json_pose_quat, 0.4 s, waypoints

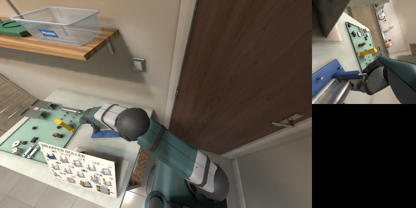R 256 703 134, 40 9 -91, -24 97 -1, 17, tips 16 31 125, 21 62 126, 4 63 125. Base. Camera 13 189 803, 59 13 -80, 21 -98 0
{"arm": {"position": [0.256, 0.703, 0.134], "rotation": [0.209, -0.122, 0.970, 0.019], "gripper": 0.017, "thumb": [0.016, 0.031, 0.125], "index": [0.021, 0.062, 0.126], "middle": [0.004, 0.063, 0.125]}, "base": [0.000, 0.000, 0.000]}

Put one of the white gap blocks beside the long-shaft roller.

{"arm": {"position": [0.255, 0.704, 0.129], "gripper": 0.003, "thumb": [0.016, 0.040, 0.122], "index": [0.021, 0.056, 0.124], "middle": [0.004, 0.061, 0.124]}, "base": [0.000, 0.000, -0.001]}
